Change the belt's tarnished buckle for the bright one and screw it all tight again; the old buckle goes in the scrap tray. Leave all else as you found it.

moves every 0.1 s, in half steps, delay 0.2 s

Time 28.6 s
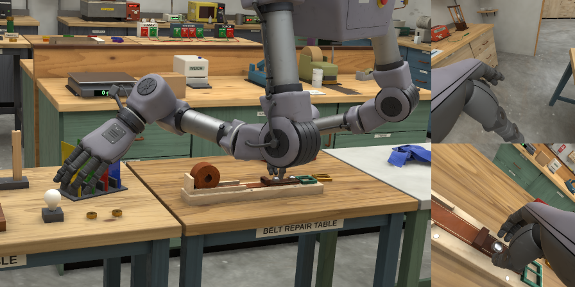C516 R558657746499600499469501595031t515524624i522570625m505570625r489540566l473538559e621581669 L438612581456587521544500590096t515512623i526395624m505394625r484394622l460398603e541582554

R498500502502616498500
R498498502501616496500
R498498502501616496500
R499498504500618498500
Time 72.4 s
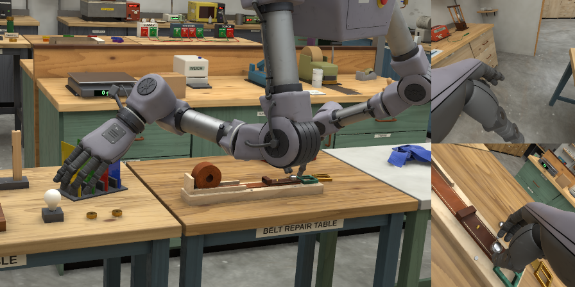C516 R572657752500600499438501578030t515525624i522569625m505570626r489540566l473537559e636572680 L438612581456587521544500590096t515512623i526395624m505394625r484394622l460398603e541582554

R496500501502612498500
R498500502500614498500
R498500502500614498500
R498500502500614498500
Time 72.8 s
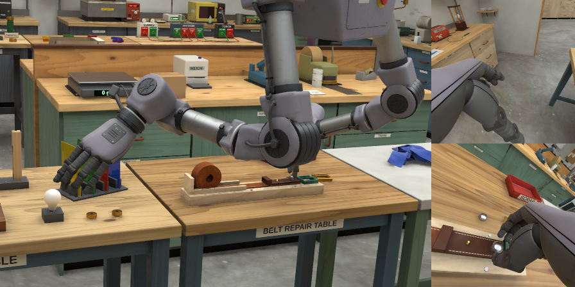C516 R571657752499600499505501600030t515525624i522569625m505570626r489540566l473537559e623580672 L438612581456587521544500590096t515512623i526395624m505394625r484394622l460398603e541582554

R498500502501616496500
R500500502499616496500
R500500502498614498500
R500502502498614498500
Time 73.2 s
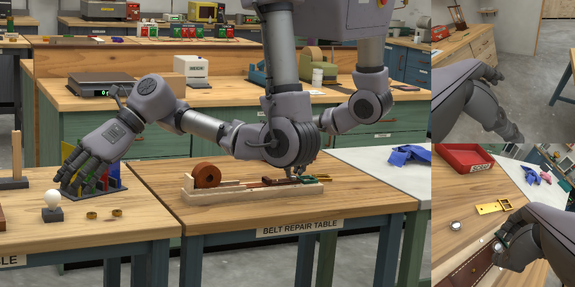C516 R571657753499600500576501565030t515525624i522569625m505570626r489540566l473537559e604585676 L438612581456587521544500590096t515512623i526395624m505394625r484394622l460398603e541582554

R502506502498612498500
R500508502498600498500
R502508500498582498500
R500504500498552498500
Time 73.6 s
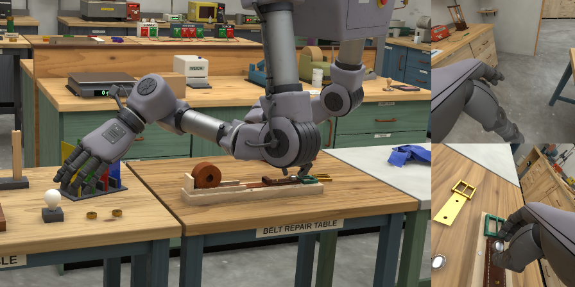C516 R571658753499600500600501491030t515525624i522569625m505570626r489540566l473537559e589583691 L438612581456587521544500590096t515512623i526395624m505394625r484394622l460398603e541582554

R500502500
hold
hold
R502502500m500498499
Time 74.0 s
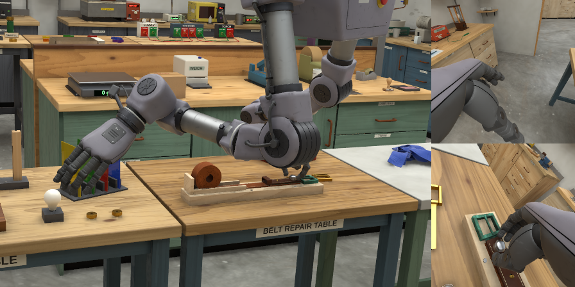C516 R571659753500600500588500453030t515525624i522569625m505570626r489540566l473537559e584580700 L438612581456587521544500590096t515512623i526395624m505394625r484394622l460398603e541582554

R502504498t500503500i500497500m500495499
Rt500504500i500496500m500495500
R500502498m500496500
Rt500503500i500496500m500496500
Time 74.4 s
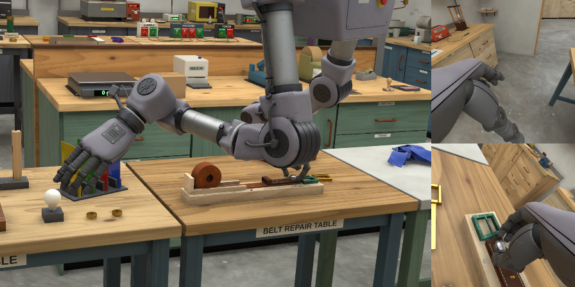C516 R571659753500600500588500453028t515525624i522568625m505568625r489540566l473537559e584580700 L438612581456587521544500590096t515512623i526395624m505394625r484394622l460398603e541582554

Rt500503500i500496500m500495500
Rt500503500i500496500
R500500500500496502500t500499500i500496500m500501500
R498502500500474502500t500504499i500499500m500498499r500500499
R498502500500446500500t501509498i500497499m500495498r500500497l500501498
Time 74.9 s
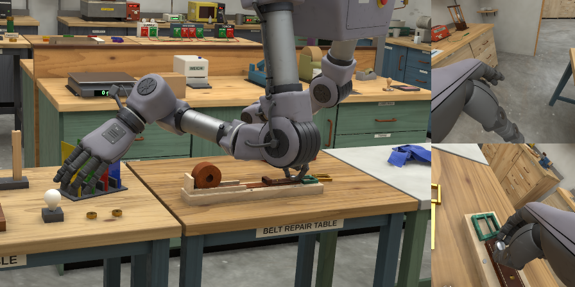C516 R572660753500600500588499453019t515529624i522563625m505562626r489540566l473537559e584580699 L438612581456587521544500590096t515512623i526395624m505394625r484394622l460398603e541582554

R498502500502416500500l500500497
R498500500502398500500t500509498i500496498m500495498r500500497
R498500498502386500500t500510497i500495498m500494497r500500497l500500498
R498500498500384500500t500511497r500500497l500500498
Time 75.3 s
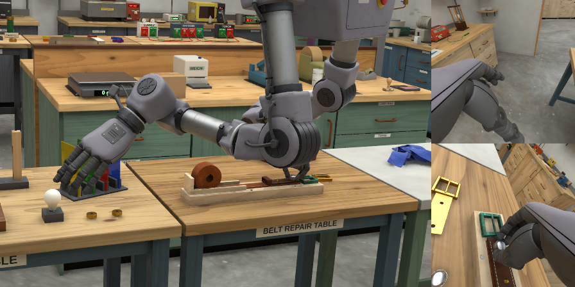C516 R571660753500600499599500485017t516530624i522563625m505562625r489540564l473538557e587583693 L438612581456587521544500590096t515512623i526395624m505394625r484394622l460398603e541582554

R498500498500384500500i500495499r500500497l500500498
R500500498502386500500m500494498r500501497l500500498
R500500498502386502500i500494498r500501497l500501498
R502500498502386502500
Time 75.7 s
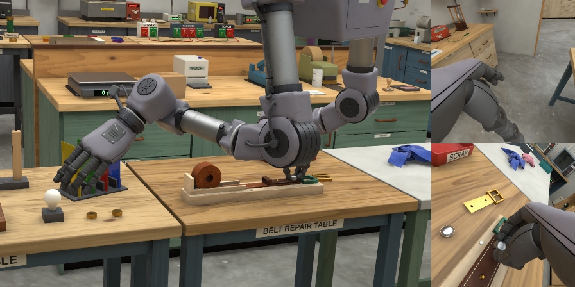C516 R571660753500600499579501561017t515531624i522563625m505562625r489540560l473538555e600585678 L438612581456587521544500590096t515512623i526395624m505394625r484394622l460398603e541582554

R502500498502384502500
R502500498502384502500r500501499l500501498
R502500498500394502500
R502500498500400502500
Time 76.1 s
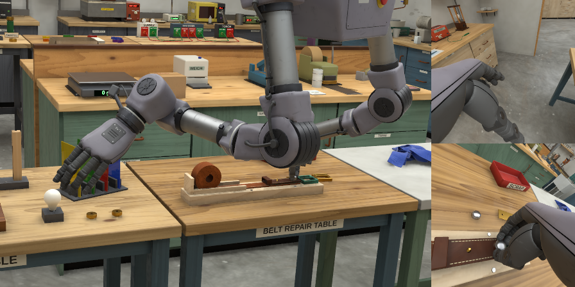C516 R571660752501600499510500600017t515531624i522562625m505562625r488541557l473538553e620581672 L438612581456587521544500590096t515512623i526395624m505394625r484394622l460398603e541582554

R502498500500406502500
R504500501500414502500
R504500501500418502500
R504500501500422502500
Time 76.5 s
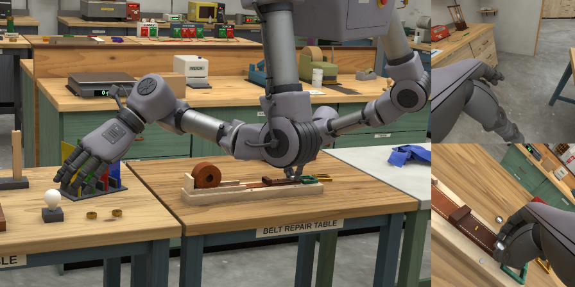C516 R571660752501600500436501577017t515531624i522562625m505562625r488542556l472539551e635573681 L438612581456587521544500590096t515512623i526395624m505394625r484394622l460398603e541582554

R502500500498420500500
R502500500498420500500
R502500502498412500500
R502498502498404502500
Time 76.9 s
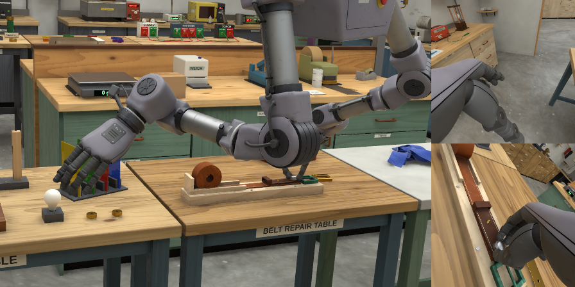C516 R572660752501600500408500538016t515531624i522563625m505562625r488542556l472539551e638568691 L438612581456587521544500590096t515512623i526395624m505394625r484394622l460398603e541582554

R500498502498394502500
R500498502498388502500
R500498502498386500500
R500498502498386500500
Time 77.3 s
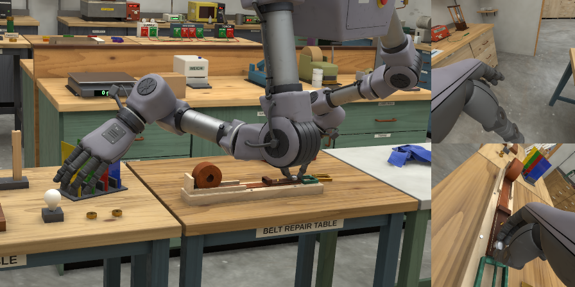C516 R572660752500600501404501473016t515531624i522563625m505562625r488542556l472539551e631566705 L438612581456587521544500590096t515512623i526395624m505394625r484394622l460398603e541582554

R498498502498384500500
R498498502498384498500
R498498500498386498500
R496498499498384498500
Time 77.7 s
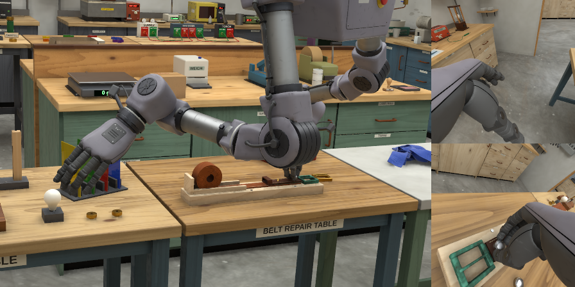C516 R572660753499600501454500411017t515531624i522563625m505562625r488542556l472539551e609571713 L438612581456587521544500590096t515512623i526395624m505394625r484394622l460398603e541582554

R496498501498398498500
R496498499500416498500
R498498500500444498500
R498500500500474498500
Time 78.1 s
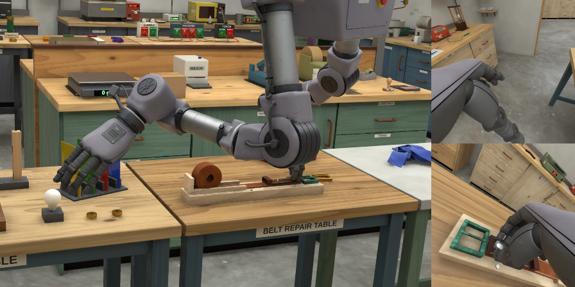C516 R572660753499600500530500405017t515531624i522563625m505562625r488542556l472539551e589574711 L438612581456587521544500590096t515512623i526395624m505394625r484394622l460398603e541582554

Rt499509497i500496499m500495498r500501499l500501500
R500498502500498498500t499507498i500497499m500496498
hold
R500500500
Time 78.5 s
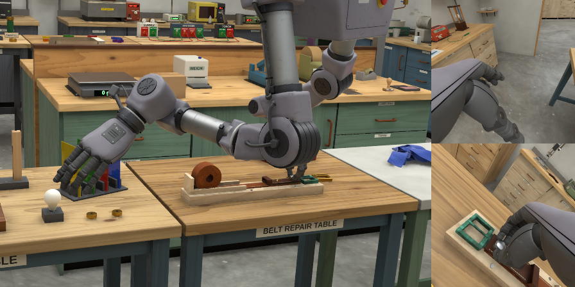C516 R572660753499600500553500415017t515531624i522563625m505562625r488543556l472540551e585576708 L438612581456587521544500590096t515512623i526395624m505394625r484394622l460398603e541582554

Rt499506498
R500498500t500503499i500498499m500498499
Rt501500500i500501500m500500501
R500496500t501500500m500501500
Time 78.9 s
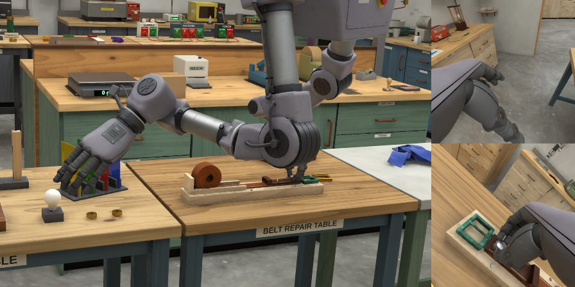C516 R572660753500600500553500415017t515530624i522563625m505562625r488543556l472540551e585576708 L438612581456587521544500590096t515512623i526395624m505394625r484394622l460398603e541582554

R500494500t500499500i500501500
R502492500500518500500i500501500m500501499
R502490500500544500500t499498500i500502500m500502500
R502490500500574500500t500496500i500505500m500506500r500499503l500499503
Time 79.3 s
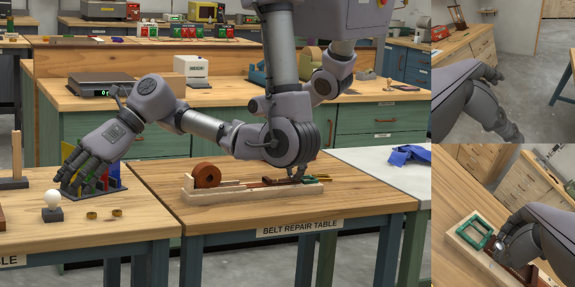C516 R572659753500600500553500415020t515529624i522564625m505563625r488543556l472540551e586576708 L438612581456587521544500590096t515512623i526395624m505394625r484394622l460398603e541582554

R502492500500596500500t500496500r500497506l501498505
R502496500500610500500r500498507l501498506
R502498498500614502500r500499506
R500498498500616502500r500500504l500500503
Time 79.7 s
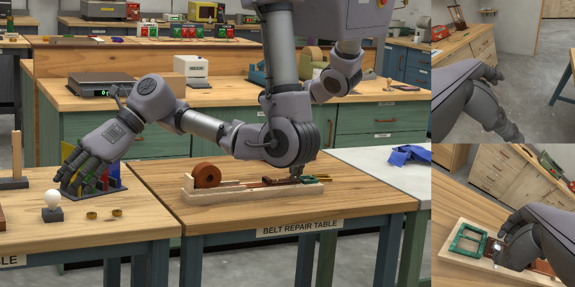C516 R572657753500600501510500400028t515526624i522568625m505568625r488541559l473539554e595574712 L438612581456587521544500590096t515512623i526395624m505394625r484394622l460398603e541582554

R502498498500616502500r500500503l500500502
R500500498499614504500i500500501
R501500496499616504500
R501500496500610502500
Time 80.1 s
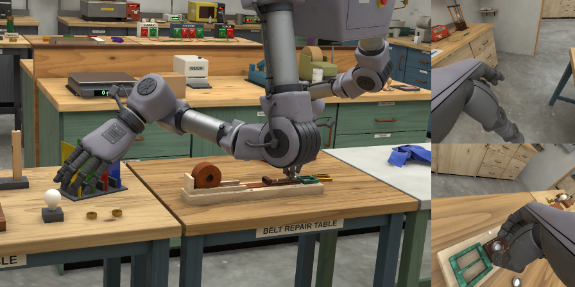C516 R572657753501600501435501424030t515525624i522569625m505569625r489540565l473538559e617569712 L438612581456587522544500590096t515512623i526395624m505394625r484394622l460398603e541582554

R498500498502606502500
R498500498502602502500
R498500498502592502500
R496500499502584502500
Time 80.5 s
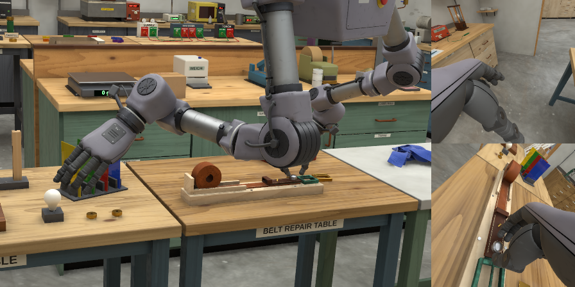C516 R572657753502600499400501492030t515525624i522569626m505569625r489540566l473538559e636563704 L438612581456587522544500590096t515512623i526395624m505394625r484394622l460398603e541582554

R496500499502582500500
R496500497504582501500
R496498499504582501500
R496500497502586500500
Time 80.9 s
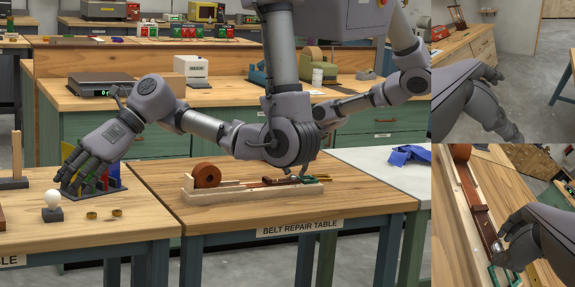C516 R572657752501600498414501552030t515525624i522569626m505569625r489540566l473538559e639567689 L438612581456587521544500590096t515512623i526395624m505394625r484394622l460398603e541582554

R496500501502592500500
R496502501502600498500
R498500502502610498500
R498500502502612498500
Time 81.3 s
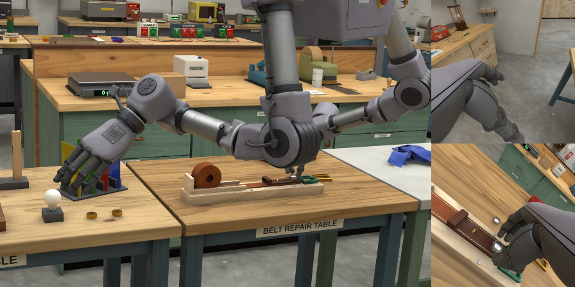C516 R572657752500600498459501591030t515525624i522569626m505569625r489540566l473538559e633575676 L438612581456587521544500590096t515512623i526395624m505394625r484394622l460398603e541582554

R498500502502614498500
R498500502500616498500
R498498502500616498500
R498498502498616498500
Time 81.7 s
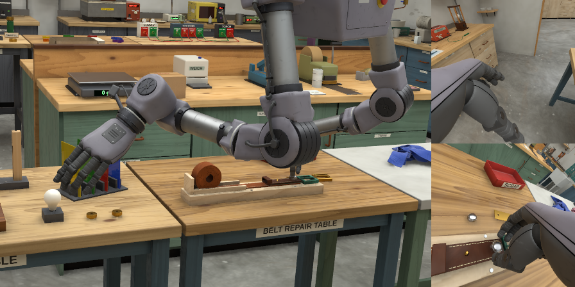C516 R571657752499600499536501593030t515525624i522569626m505569625r489540566l473538559e616582672 L438612581456587521544500590096t515512623i526395624m505394625r484394622l460398603e541582554

R498498502498616498500
R500502502498616498500
R500506502498616498500
R500508502496606497500
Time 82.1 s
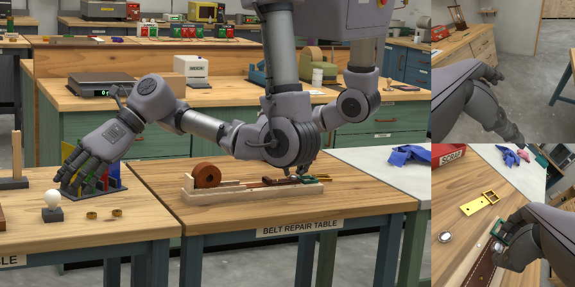C516 R571657753498600500596502529030t515525624i522569626m505569625r489540566l473538559e594585685 L438612581456587521544500590096t515512623i526395624m505394625r484394622l460398603e541582554

R502508502496588497500
R502506500498564498500
R500502498498532498500
hold
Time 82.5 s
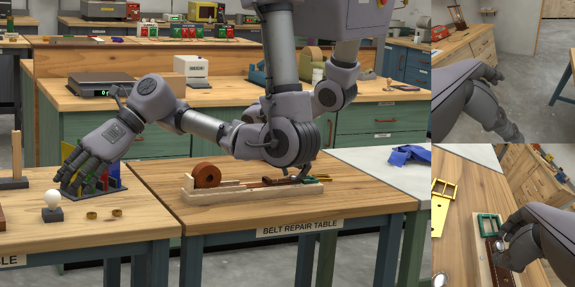C516 R571659753499600500594501466030t515525624i522569626m505569625r489540566l473538559e586581696 L438612581456587521544500590096t515512623i526395624m505394625r484394622l460398603e541582554

hold
hold
R500504502t500502501i500496500m500497501
R500506502t500504501i499494500m500496501
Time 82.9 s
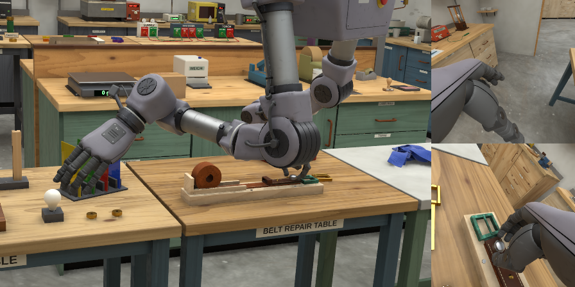C516 R571659753500600500588500453030t515525624i522569626m505569625r489540566l473538559e585580699 L438612581456587521544500590096t515512623i526395624m505394625r484394622l460398603e541582554

Rt500504500i499494500m500495500
Rt500506500i499494500m500494500
Rt500505500i499494500m500494500
Rt500500499i500498499m500499499
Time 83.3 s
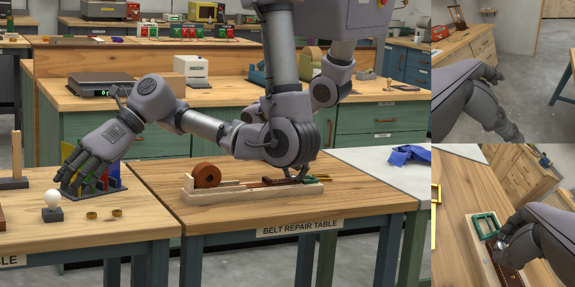C516 R571660753500600500588500453021t515528625i522564626m505565626r489540566l473538559e584580700 L438612581456587521544500590096t515512623i526395624m505394625r484394622l460398603e541582554

Rt501505498i500496498m500498498r500500499
R498502500500496502500t501510497i500494498m500495498r500500497l500500498
R498500500500472502500t501513497i499492498m500494498
R498500500502444500500t501512497r500500497l500500497
R498500500502416500500m500494497r500500497
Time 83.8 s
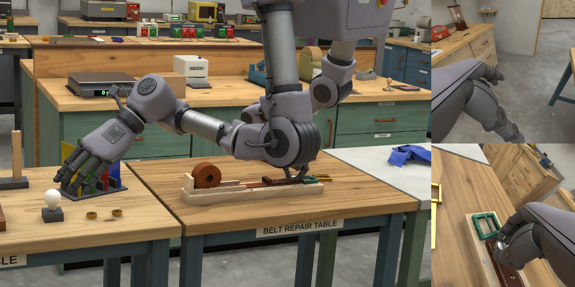C516 R571660753500600499589500455017t515531624i522562626m505563625r489540564l473538558e584580699 L438612581456587521544500590096t515512623i526395624m505394625r484394622l460398603e541582554

R498500500500398500500l500500498
R498500498500388500500r500500497l500500498
R498500498502388500500
R498500498502386500500r500501497l500501498
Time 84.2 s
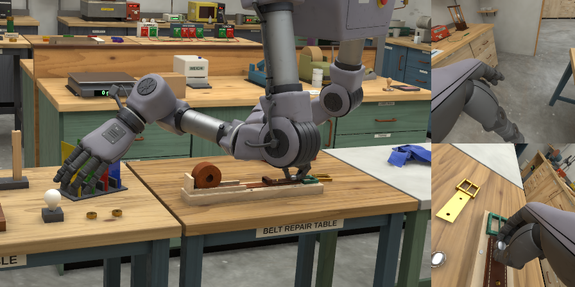C516 R571660753500600499597500526017t515531624i522562626m505562625r489540560l473538555e593585685 L438612581456587521544500590096t515512623i526395624m505394625r484394622l460398603e541582554

R500500498502386502500
R500500498502384502500r500501498l500501498
R502500498502386502500
R502500498502386502500
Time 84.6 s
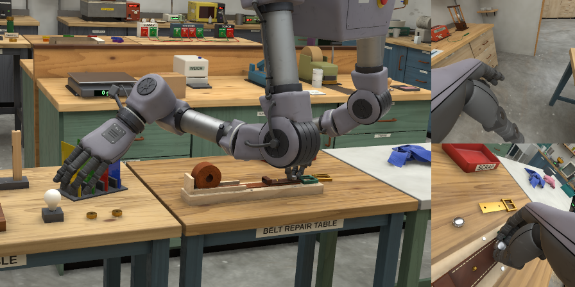C516 R571660753500600499556501583016t515531624i522562626m505562625r488541557l473539553e605585675 L438612581456587521544500590096t515512623i526395624m505394625r484394622l460398603e541582554

R502500498500386502500m500495498r500501499l500501499
R502500498500394502500
R504500501500400502500
R504500501500408502500
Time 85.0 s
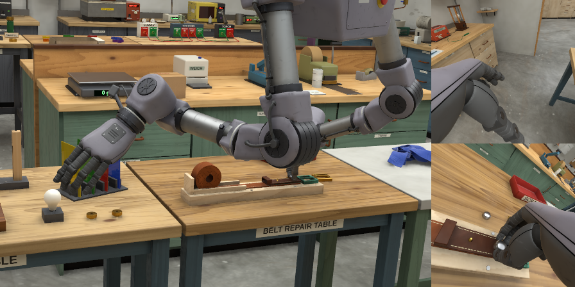C516 R571660752501600499480501598016t515531624i522562626m505562625r488542556l472540552e624579673 L438612581456587521544500590096t515512623i526395624m505394625r484394622l460398603e541582554

R504500501500416502500
R504500501500420502500
R504500501500422502500
R504500501498422500500
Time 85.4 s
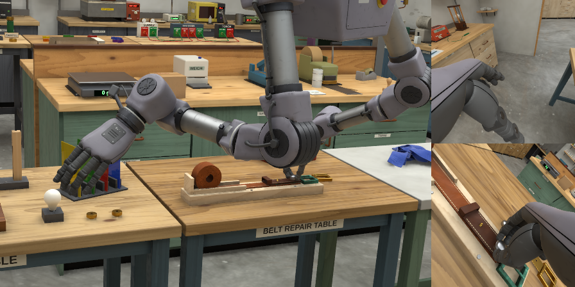C516 R571660752500600500421500561016t515531624i522562626m505562625r488543556l472540551e636571684 L438612581456587521544500590096t515512623i526395624m505394625r484394622l460398603e541582554

R504500501498422500500
R502500502498412500500
R502500502498404500500
R502498502498394502500
